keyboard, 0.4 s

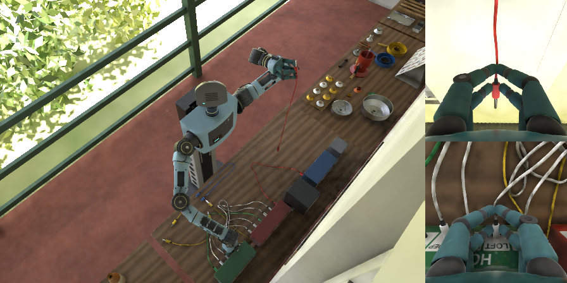R 19 1748 386, -1 100 0, 70 0 71, 0, tips 18 -9 132, 19 5 132, -19 11 131, -19 -11 130. L 325 1002 982, 71 -16 -69, 70 0 72, 0, tips 19 5 129, 19 -5 131, -19 -12 131, -19 12 131. Base. Camera 2594, -4 85 53, 100 5 0

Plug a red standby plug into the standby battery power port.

-
